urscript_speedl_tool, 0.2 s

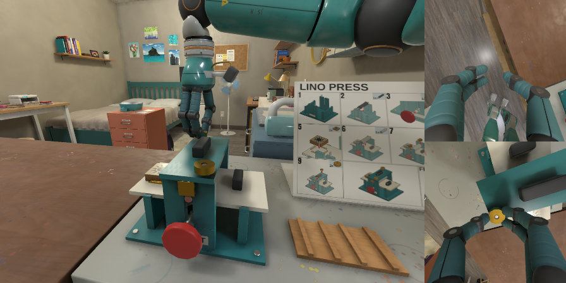R -26 105 396, 0 100 1, -45 1 -89, 19, tips 0 -18 145, 12 19 146, -12 18 146. L -402 50 37, -34 91 24, 58 0 82, 27, tips 0 22 146, 12 -21 147, -12 -21 147. Base. Head -31 19. Camera 268, 0 32 95, 100 0 0

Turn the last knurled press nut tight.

speedl(in_tool([0.000, -0.003, 0.000, 0.01, 0.00, 0.85]), a=5) # right
rq_move(248) # right
set_thumb([0.000, 0.000, 0.000]) # right
set_index([0.000, 0.000, 0.000]) # right
set_middle([0.000, 0.000, 0.000]) # right
speedl(in_tool([0.000, 0.000, 0.000, 0.00, 0.00, 0.00]), a=5) # left
rq_move(202) # left
set_thumb([0.000, 0.000, 0.000]) # left
set_index([0.000, 0.000, 0.000]) # left
set_middle([0.000, 0.000, 0.000]) # left
set_base([0.000, 0.000, 0.00])
set_head([0.00, 0.00])
